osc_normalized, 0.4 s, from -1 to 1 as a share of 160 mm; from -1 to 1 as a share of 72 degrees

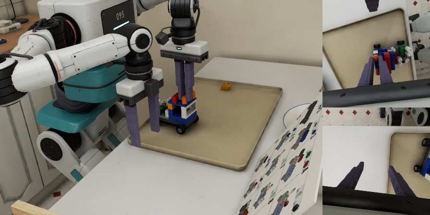R 361 -291 837, 0 0 -100, 20 98 0, 72. L 408 -115 875, 0 0 -100, -98 20 0, 14. Base. Camera 744 -976 1310, -39 80 -45, 91 40 -7

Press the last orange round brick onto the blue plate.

[0.000, 0.000, 0.000, 0.000, 0.000, 0.000, -0.13, 0.000, 0.000, -0.025, 0.000, 0.000, 0.000, 0.99, 0.000, 0.000, 0.000]
